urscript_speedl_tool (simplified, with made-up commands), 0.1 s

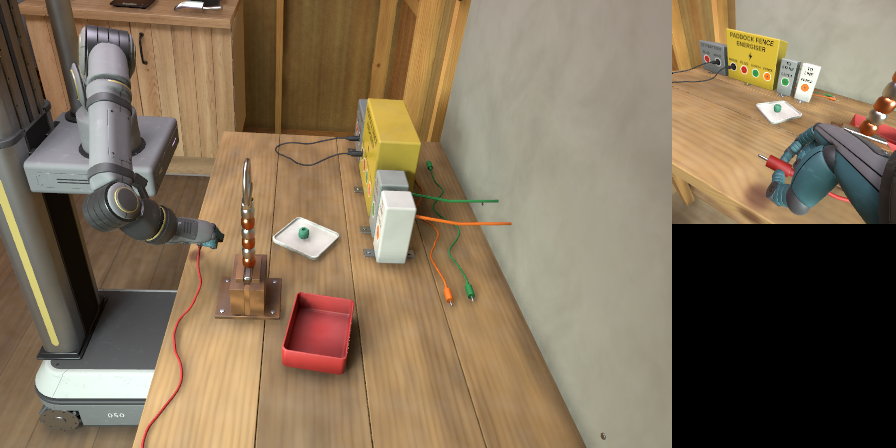R -200 602 746, -3 84 54, 100 0 5, 4, tips 14 26 90, 15 48 92, 6 37 57. Base. Camera 644, 5 58 81, 100 -8 0

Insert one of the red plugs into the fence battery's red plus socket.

speedl(in_tool([0.227, 0.058, 0.021, 0.00, -0.02, 0.07]), a=5)
rq_move(255)
set_thumb([0.002, 0.013, -0.008])
set_index([0.006, -0.015, -0.012])
set_middle([0.000, 0.000, -0.010])
set_base([0.000, 0.000, 0.00])
